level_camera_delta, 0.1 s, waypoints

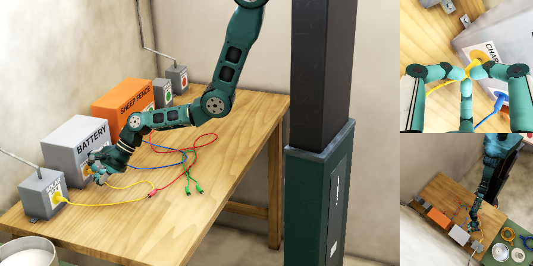R -397 939 1457, -69 65 31, 8 -36 93, 9, tips 0 -11 137, 12 7 137, -11 6 137. Base. Camera 983, -3 49 87, 100 6 0

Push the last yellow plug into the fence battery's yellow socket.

R499500500499500499496t500502498i497499499m503499498 B500500500
